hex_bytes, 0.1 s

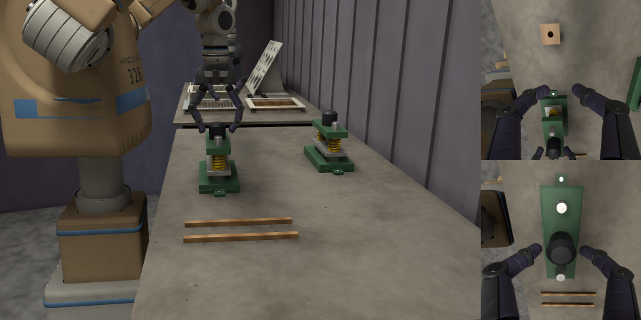R -54 229 995, 0 100 -1, 100 0 5, 52, tips 0 -35 146, 0 34 146. L -41 188 1201, 0 100 0, 100 0 7, 30, tips 0 23 146, 0 -23 146. Base. Camera 360, 0 30 95, 100 0 0

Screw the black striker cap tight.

8038027F7800800800AA5800800800800800800800800800800800800C2D800800800800800800800800800
